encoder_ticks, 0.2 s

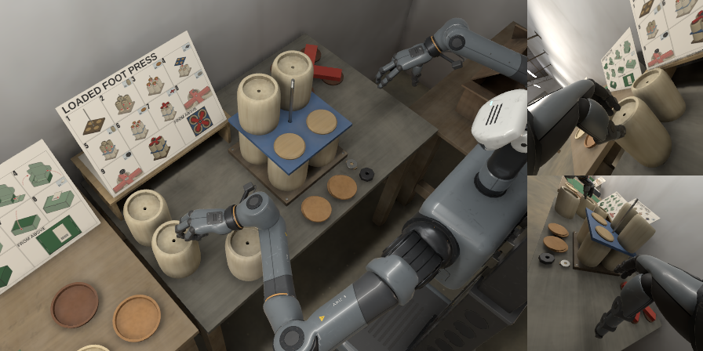R joints -17 76 22 122 106 -61 -34, 468 -342 201, 11 13 -98, 60 78 17, 96, tips 17 -13 122, 29 107 123, 6 107 124, -13 40 66. L joints 11 78 -34 121 4 -85 102, 552 441 170, 29 34 -89, -58 -68 -45, 29, tips 17 -24 124, 26 -70 125, 6 -70 125, -13 -40 67. Torso joints 574. Base. Camera 0 740 1399, 37 -38 -84, -72 -70 0
1857,2908,2300,3439,3258,1352,1657,96,17,-13,122,29,107,123,6,107,124,-13,40,66,2176,2932,1666,3422,2089,1079,3207,29,17,-24,124,26,-70,125,6,-70,125,-13,-40,67,574,0,0,2048

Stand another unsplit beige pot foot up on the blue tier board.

1857,2907,2301,3439,3258,1351,1657,96,17,-13,122,29,108,123,6,107,124,-13,40,66,2171,2913,1648,3404,2061,1090,3218,29,17,-24,124,25,-70,125,6,-70,124,-13,-40,67,574,0,0,2048
